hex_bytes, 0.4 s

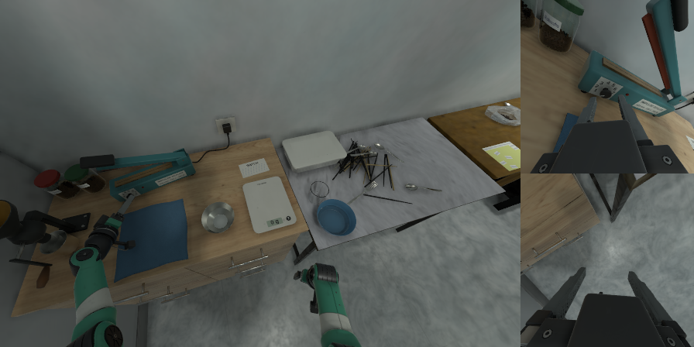R 185 859 50, 0 100 0, 94 0 -33, 80. L -507 661 302, -11 39 91, 70 -63 35, 40. Base. Camera 1562, 0 84 55, 100 0 0

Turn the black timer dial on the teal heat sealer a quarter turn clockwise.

8008008008008008000008057FD8807BE81C780800800800800
